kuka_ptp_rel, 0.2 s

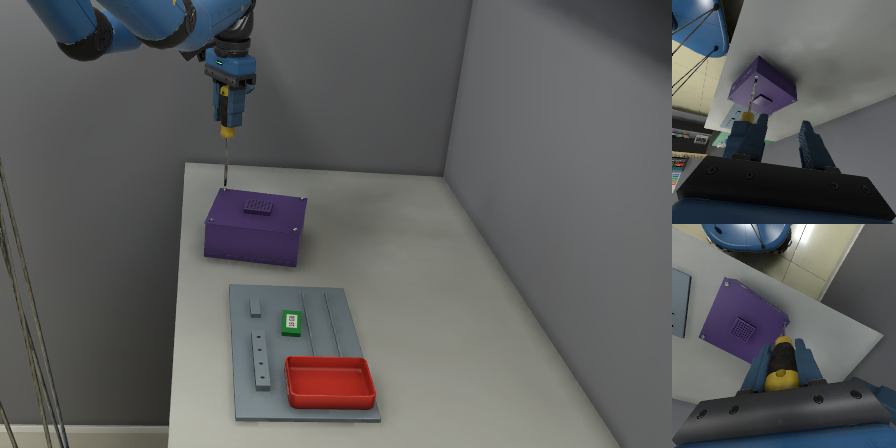R joints -45 53 40 0 -92 33, 528 238 224, 2 2 -100, -21 98 1, 32. L joints 27 32 76 39 -113 -101, 587 331 250, 13 -59 -80, 99 8 11, 44. Torso joints 842. Base. Camera -184 -1237 735, 51 76 -40, 85 -51 11

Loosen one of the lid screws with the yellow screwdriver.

R: PTP_REL {A1 -0.13, A2 0.21, A3 -0.36, A4 -0.15, A5 0.08, A6 24.81}
R: GRIP(0.0)
